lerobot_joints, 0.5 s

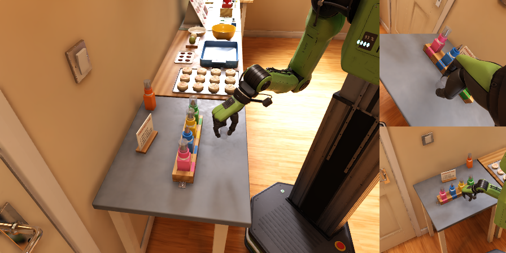R joints -16 15 134 -83 23, 378 -226 74, 0 -1 -100, 97 -26 1, 15, tips 15 24 124, 15 64 126, 7 45 62, -10 42 56. Torso joints 768. Base. Camera 794 266 657, -38 -66 -65, -86 51 -2
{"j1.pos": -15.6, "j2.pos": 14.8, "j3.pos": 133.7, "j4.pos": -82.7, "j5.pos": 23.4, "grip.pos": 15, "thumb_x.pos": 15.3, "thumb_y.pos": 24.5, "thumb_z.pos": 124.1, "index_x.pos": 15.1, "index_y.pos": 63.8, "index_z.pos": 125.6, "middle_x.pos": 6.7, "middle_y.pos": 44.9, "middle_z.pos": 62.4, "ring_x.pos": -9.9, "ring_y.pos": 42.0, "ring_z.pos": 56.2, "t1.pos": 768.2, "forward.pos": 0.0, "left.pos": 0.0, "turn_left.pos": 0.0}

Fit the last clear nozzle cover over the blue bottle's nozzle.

{"j1.pos": 8.1, "j2.pos": 15.5, "j3.pos": 128.7, "j4.pos": -102.6, "j5.pos": 24.9, "grip.pos": 0, "thumb_x.pos": 15.6, "thumb_y.pos": 33.1, "thumb_z.pos": 122.2, "index_x.pos": 16.1, "index_y.pos": 54.7, "index_z.pos": 123.3, "middle_x.pos": 6.7, "middle_y.pos": 44.9, "middle_z.pos": 62.7, "ring_x.pos": -9.9, "ring_y.pos": 42.5, "ring_z.pos": 55.6, "t1.pos": 768.2, "forward.pos": 0.0, "left.pos": 0.0, "turn_left.pos": 0.0}
